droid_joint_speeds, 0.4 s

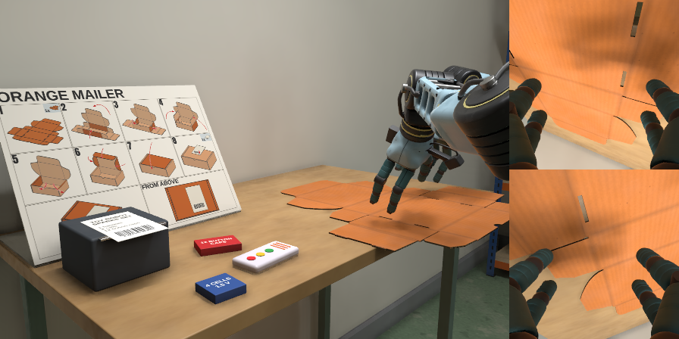R joints 37 45 -56 117 44 -81 -9, 459 -136 839, 31 15 -94, 35 90 26, 80, tips 19 -47 131, 19 49 132, -19 49 132, -19 -49 132. L joints 31 47 -55 123 46 -67 -34, 430 76 847, 33 -40 -85, 17 92 -36, 101, tips 19 58 131, 19 -59 131, -19 -59 131, -19 59 131. Torso joints 690. Base. Camera 120 947 1057, 60 -78 -19, -80 -61 -1

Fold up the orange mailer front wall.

[-0.14, -0.23, 0.32, -0.32, 0.45, 0.00, 0.76, 0.42, 0.000, 0.021, -0.001, 0.000, -0.031, -0.002, 0.000, -0.031, -0.002, 0.000, 0.031, -0.002, -0.79, 0.33, 0.09, 0.47, -0.08, 0.95, 0.38, 0.14, 0.000, 0.006, -0.002, 0.000, -0.009, -0.004, 0.000, -0.010, -0.004, 0.000, 0.010, -0.004, 0.000, 0.000, 0.000, 0.000]
